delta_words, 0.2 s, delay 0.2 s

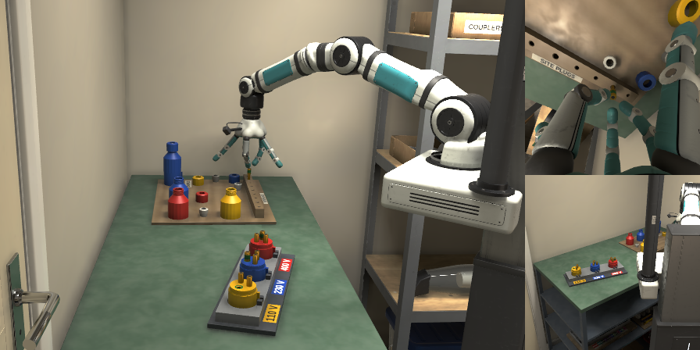R -22 485 1855, 0 100 0, 27 0 96, 21, tips 0 -18 146, 109 -35 133, 11 15 147, -11 15 146, -111 -36 131. Base. Camera 581, 1 27 96, 100 -4 0

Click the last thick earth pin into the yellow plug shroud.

R left 2 down 11 near 1 close 2t500502500i504499496m499499500r501499500l498500498 B500500500
